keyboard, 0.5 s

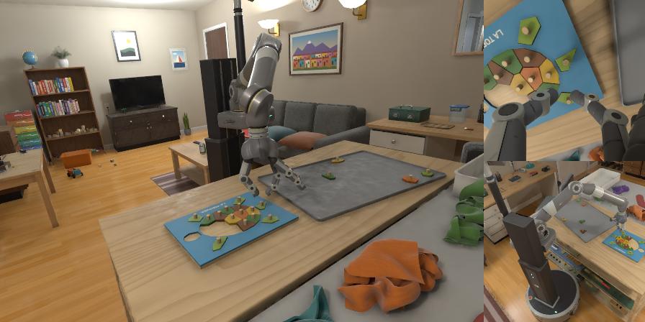R 36 378 814, 0 100 -3, 100 0 7, 18, tips 0 -22 176, 30 123 158, 0 20 178, -30 122 159. Base. Camera 476, -2 32 95, 100 8 0

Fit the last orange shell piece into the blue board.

> d137 w44 k2 q13 index 0 0 -1
